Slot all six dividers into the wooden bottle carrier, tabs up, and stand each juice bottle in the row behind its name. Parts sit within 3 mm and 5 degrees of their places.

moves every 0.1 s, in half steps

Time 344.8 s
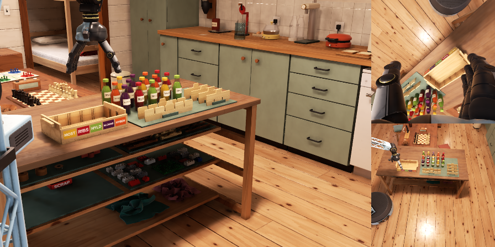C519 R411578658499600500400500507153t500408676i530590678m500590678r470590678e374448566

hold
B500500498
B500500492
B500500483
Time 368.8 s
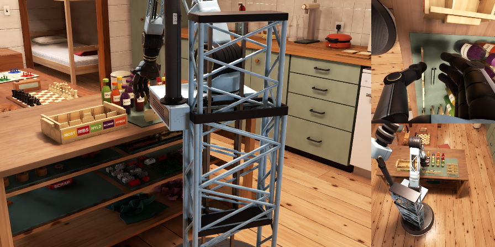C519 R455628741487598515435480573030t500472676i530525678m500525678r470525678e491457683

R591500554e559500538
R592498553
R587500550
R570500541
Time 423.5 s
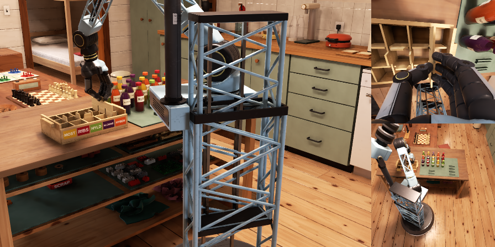C519 R402625724515598512574480565000t500489675i530506676m500512679r470506676e451472662

R501536501
R501542501
R500546500
R500544500
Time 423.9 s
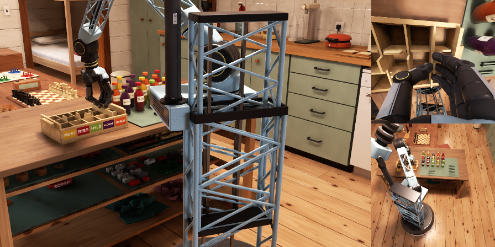C519 R402634724515598512574480565000t500489675i530506676m500512679r470506676e447477664

R500538500
R500522500m500489496
R500508500
hold
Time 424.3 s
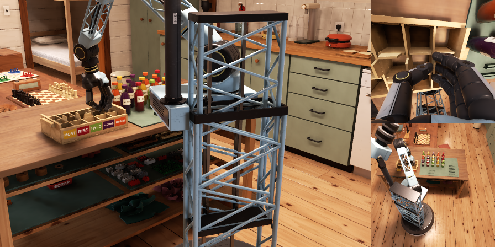C519 R402638724515598512574480565000t500489675i530506676m500512679r470506676e444480665

hold
R500502500t500504498m500491497
Rt500501500m500497499
Rt500499500m500501500
R501498501i500501500r500501500
R503478500t500499500i500502500m500501500r500502500
R504452502499498501500t500499500
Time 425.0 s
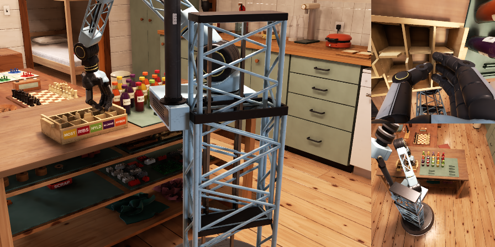C519 R402635724515598512574481565004t500488676i530507676m500515679r470507676e445479665

R508422509499494501500t500497499i500504500m500503499r500504500
R518408519499488501500t500493500i500508501m500506499r500509501
R532412533496476501500t500489500i500512501m500508499r500513501
R544426546496466501500t500487501i500515502m500510500r500515502
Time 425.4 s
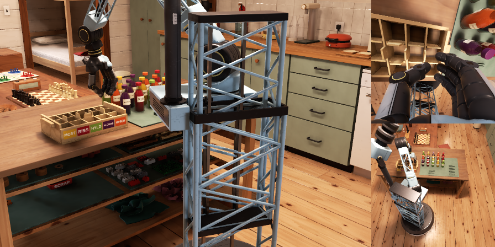C519 R407618729512599512565483574017t500481675i530516677m500520678r470516677e456469664

R550436555496464501500t500487500i500515501m500511500r500514501
R546442551494464503500t500487500i500514501m500512500r500514501
R537454539496470501500t500487500i500513500m500512500r500513500
R529468530496478501500t500487500i500513500m500512500r500513500
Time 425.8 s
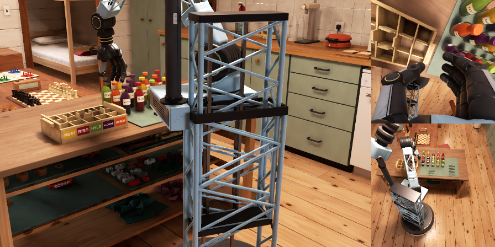C519 R415607738507599512546486588045t500466676i530532678m500534678r470532678e470461669

R514484514t500487500i500512500m500512500r500512500
R506494506t500488500i500512500m500511500r500511500
Ri500508500m500507500r500508500
hold
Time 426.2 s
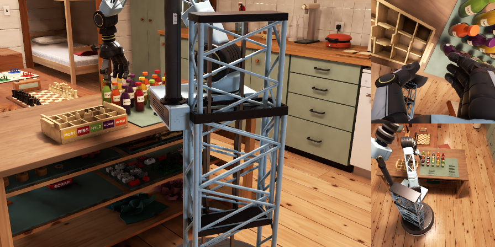C519 R416606740507599511544487589067t500455676i530544678m500545678r470543678e473460670

Rm500501500
Rt500498500
Rt500492503i500513502m500507502r500511501
Rt500480504i500535501m500521503r500534501
Rt500463502i500558492m500530502r500565488
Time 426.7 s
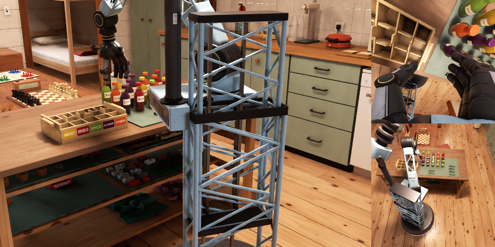C519 R416606740507599511544487589083t500446678i530558680m500552680r470556680e473460670

Rt500463499i500555486m500537498r500559485
Rt500471496i500541483m500527497r500540483
Rt500486497i500521488m500516497r500521486
Rt500493498i500513490r500513490
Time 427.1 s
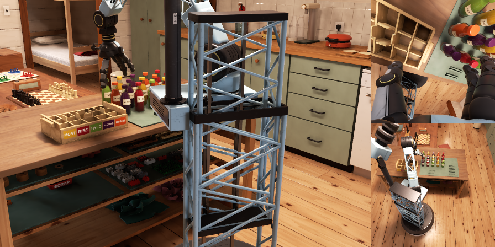C519 R416606740507599511544487589153t500412678i530613666m500587679r470614665e473460670

Ri500510492
R503500503t500500499i500507494m500499500
R514500514500496500500t500505500m500495500
R526500530500494500500t500509500m500492500
